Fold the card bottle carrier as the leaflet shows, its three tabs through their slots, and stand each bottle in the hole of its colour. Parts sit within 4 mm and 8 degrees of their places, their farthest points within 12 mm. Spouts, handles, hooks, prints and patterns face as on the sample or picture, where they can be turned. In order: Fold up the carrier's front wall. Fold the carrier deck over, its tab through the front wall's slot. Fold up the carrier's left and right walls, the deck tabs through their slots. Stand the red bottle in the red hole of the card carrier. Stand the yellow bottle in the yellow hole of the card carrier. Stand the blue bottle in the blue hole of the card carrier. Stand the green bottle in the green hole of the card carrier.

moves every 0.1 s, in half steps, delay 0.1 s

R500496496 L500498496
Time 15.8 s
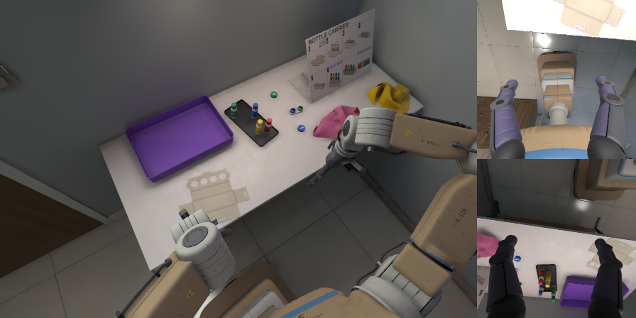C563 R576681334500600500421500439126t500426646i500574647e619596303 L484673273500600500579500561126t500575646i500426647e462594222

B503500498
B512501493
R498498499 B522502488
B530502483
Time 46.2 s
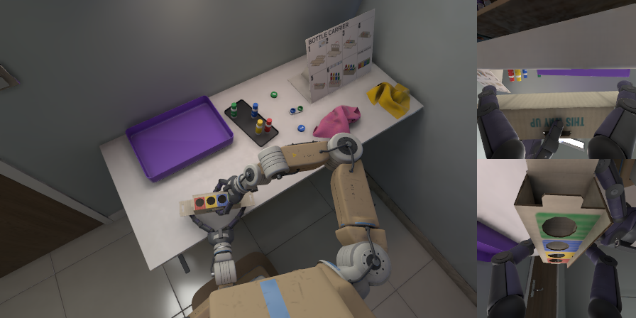C563 R487718321444583491516500401055t500464646i500536646e579655336 L487733317485526595401500484126t500601627i500398629e459725213

R500498496
R499508493501500498500
R496520489499500497500
R497526492
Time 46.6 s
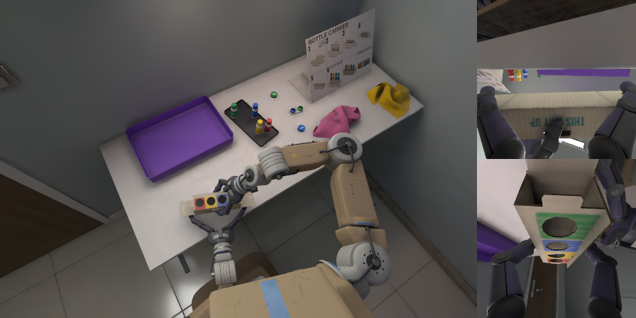C563 R487720320445583491516500401055t500464646i500536646e577656336 L487733317485526595401500484126t500601626i500397628e459725213

R498528495
R499528497
R501530498e500512500
R502532496
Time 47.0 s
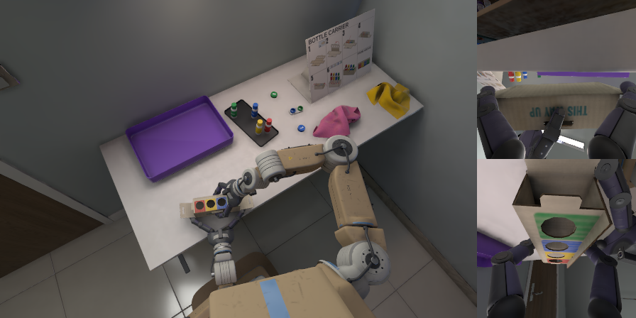C563 R486725320445583491516499401055t500464646i500536646e577659336 L487734317485526595401500484126t500601626i500398628e459725213

R500528496
R500522496 Li500501501
R502522496
R499520497
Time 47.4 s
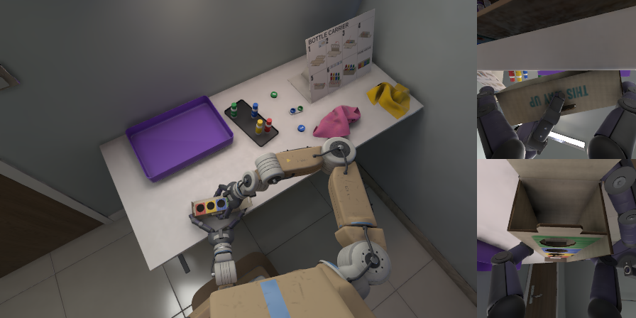C563 R487730320445583491516500401055t500464646i500536646e577661336 L487734317485526595401499485126t500602626i500397628e459725213

R497510496 Li500502502
hold
Li500503502
hold
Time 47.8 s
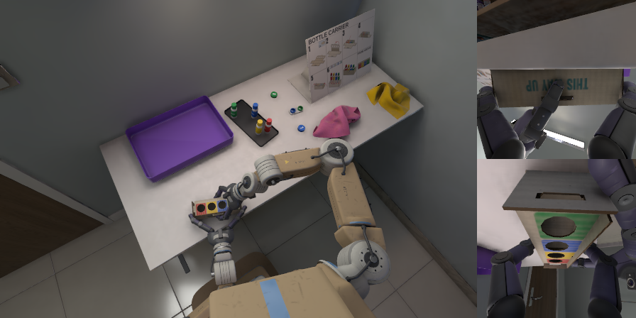C563 R487733320445583491516500401055t500464646i500535646e577663336 L487733317485526595401500484126t500602626i500397628e459725213

hold
hold
hold
Li500499499
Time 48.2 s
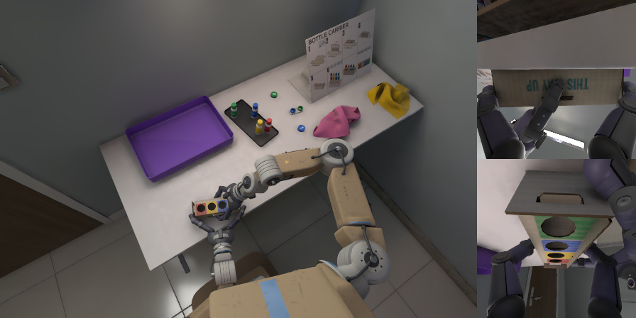C563 R487733320445583491516500401055t500464646i500535646e577663336 L487733317485526595401500484126t500602626i500400630e459725213

Lt500491507i500515510
Lt500480512i500533517
Lt500472515i500548520
Lt500476512i500544517
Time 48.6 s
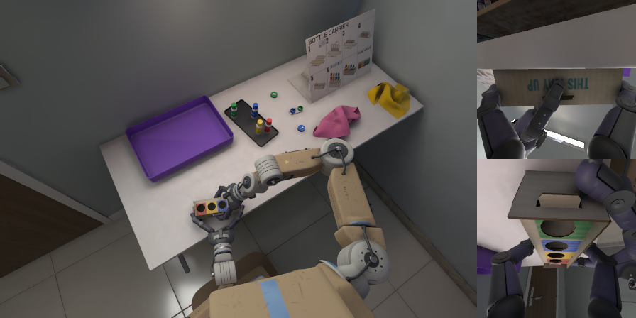C563 R486733320445583491516500401055t500464646i500535646e577663336 L487733317485526595401500484126t500594631i500408635e459725213

Lt500473513i500548515
Rt500524494i500467490
L497498501t500473513
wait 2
R502500496t500512498i500483497 Lt500487508i500522511
Rt500501500i500499500 Lt500500499i500500501
Rt500498500i500502500 Lt500502498i500498499
Rt500497500i500504500 Lt500503497i500497498
R500498496t500491500i500510500 Lt500503498i500492495
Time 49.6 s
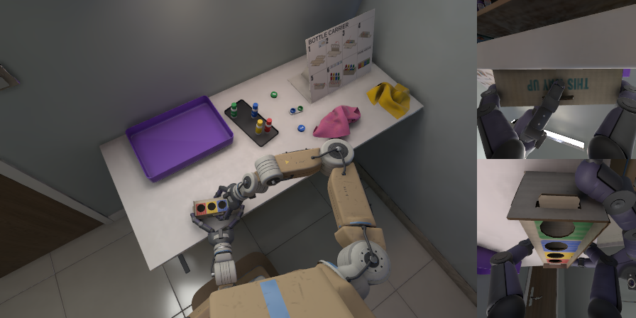C563 R487733320445583491516500401059t500461646i500537646e577663336 L487733317485526595401500484126t500596630i500405633e459725213

R501492494t500486500i500513501 L499496493t500504498i500491494
R503474495t500490500i500510500 L505494471t500503498i500494496
R507452499502502501500t500496500i500505500 L503490448i500499500
R513426511502508501500t500501500 L472484439i500502501
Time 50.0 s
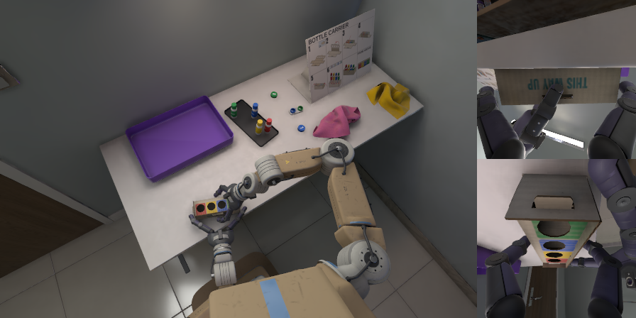C563 R487730319445583491516500401084t500448646i500549647e578660336 L487733314485526595401500484126t500601627i500396627e459727210

R520412528501516503500t500501500 L440482441
R522434555503536508500 L418482444e421500457
R523464585505554513500 L415482447e415492456
R524480596505560518500 L415480447e414486453
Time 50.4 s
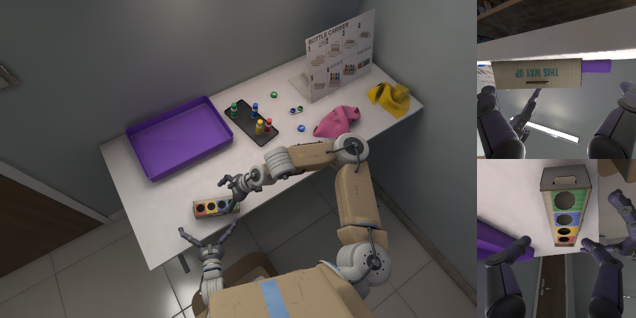C563 R491716329441581504496502400084t500449646i500550647e587654336 L474730302485526595401500485126t500601627i500399630e444727200

R522484596504558520500 L413480446
R518488571505546518500 L414480444
R512490548504532515500 L415480443
R506494521 L417480442
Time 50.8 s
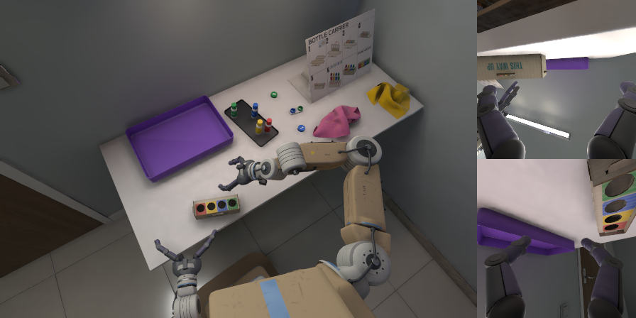C563 R496713347437572529459501409084t500449646i500550647e594657334 L456726290485526595401500485126t500601627i500400630e425721187

R502496505501504503500 L422482442e413434437
L436484449e428436447
L450486457e448444457
L474492476
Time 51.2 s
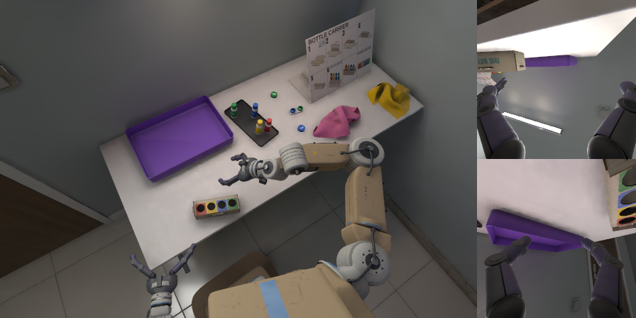C563 R496713350437571531456500410084t500449646i500550647e595658334 L441723280485526595401500484126t500601627i500400630e412710177

hold
L501498498
hold
hold
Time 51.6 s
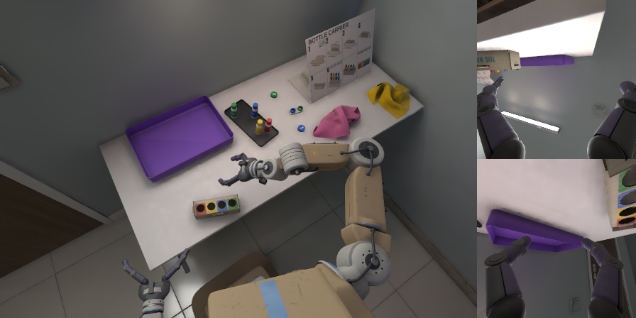C563 R496713349437571531456500410084t500449646i500550647e595658334 L438722277485526595401500484126t500601627i500400630e408706173

B498495505
B496486513
B493476522
B490467530
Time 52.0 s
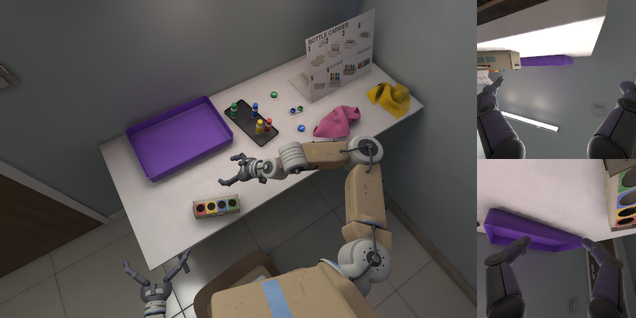C563 R496713350436571530458500409084t500449646i500550647e595658336 L440722275482526595402500482126t500601627i500400630e412706172

B488459538
B486453544
B485447549
B484442554
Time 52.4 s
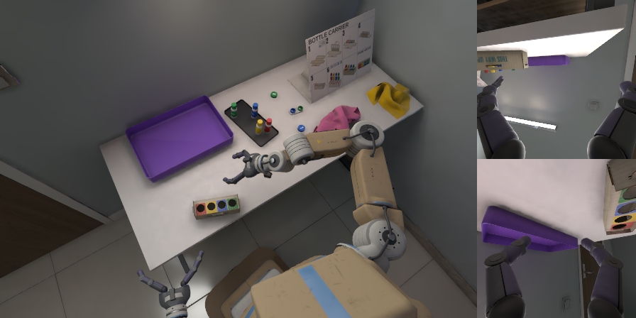C563 R499713351433571522469500405084t500449646i500550647e599658349 L452722271471526592405500470126t500601627i500400630e434706166

B484441555
B483440556
B483441554
B484444551
